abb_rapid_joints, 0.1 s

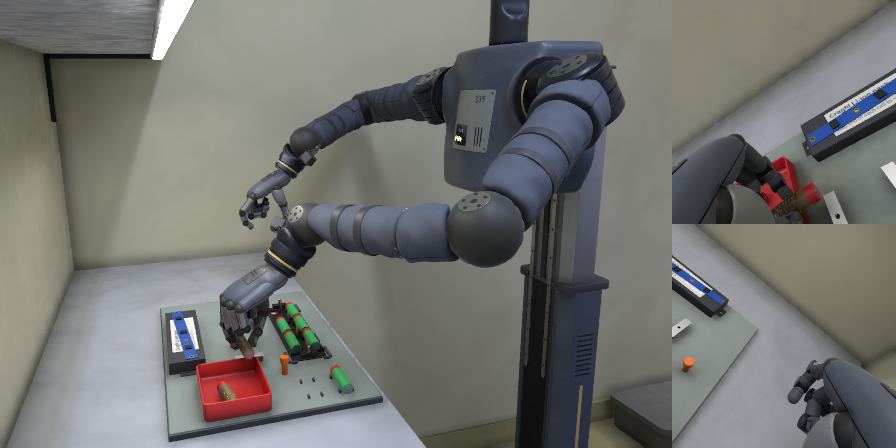R joints 54 82 -73 126 43 -54 58, 460 -356 154, 0 0 -100, 100 -1 0, 37, tips 15 11 113, 15 83 114, 7 44 74, -10 40 66, -21 39 60. L joints 57 29 -80 94 24 -71 78, 588 72 71, 4 -4 -100, -99 -10 -3, 4, tips 15 -34 124, 15 -61 125, 7 -45 63, -10 -43 56, -22 -42 51. Torso joints 795. Base. Camera 716 955 477, -30 -92 -23, -95 31 -1
T_ROB_R: MoveAbsJ [54.0,82.5,-72.7,125.5,43.5,-54.3,57.7], vmax, fine, tool0;
T_ROB_R: g_MoveTo 37.1;
T_ROB_R: Set_thumb [15.3,11.2,112.8];
T_ROB_R: Set_index [15.0,82.6,113.5];
T_ROB_R: Set_middle [6.5,43.8,74.2];
T_ROB_R: Set_ring [-9.6,40.3,66.3];
T_ROB_R: Set_little [-21.4,39.2,59.7];
T_ROB_L: MoveAbsJ [57.1,28.8,-80.3,93.7,23.8,-70.7,78.3], vmax, fine, tool0;
T_ROB_L: g_MoveTo 3.8;
T_ROB_L: Set_thumb [14.9,-34.1,123.9];
T_ROB_L: Set_index [15.5,-60.6,125.4];
T_ROB_L: Set_middle [6.6,-45.1,62.8];
T_ROB_L: Set_ring [-10.0,-42.7,55.8];
T_ROB_L: Set_little [-22.1,-42.3,50.7];
Set_torso [794.6];
Set_base [0.0,0.0,0.0];

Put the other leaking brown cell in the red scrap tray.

T_ROB_R: MoveAbsJ [54.0,82.5,-72.8,125.5,43.5,-54.3,57.7], vmax, fine, tool0;
T_ROB_R: g_MoveTo 37.6;
T_ROB_R: Set_thumb [15.1,10.6,112.5];
T_ROB_R: Set_index [15.3,82.3,112.8];
T_ROB_R: Set_middle [6.6,43.8,74.3];
T_ROB_R: Set_ring [-9.7,40.3,65.6];
T_ROB_R: Set_little [-20.8,39.3,59.1];
T_ROB_L: MoveAbsJ [57.5,31.8,-78.8,91.3,27.4,-67.6,74.9], vmax, fine, tool0;
T_ROB_L: g_MoveTo 0.0;
T_ROB_L: Set_thumb [16.9,-51.6,117.8];
T_ROB_L: Set_index [18.4,-43.5,119.1];
T_ROB_L: Set_middle [6.6,-45.1,62.7];
T_ROB_L: Set_ring [-10.2,-42.1,56.2];
T_ROB_L: Set_little [-21.6,-41.8,51.2];
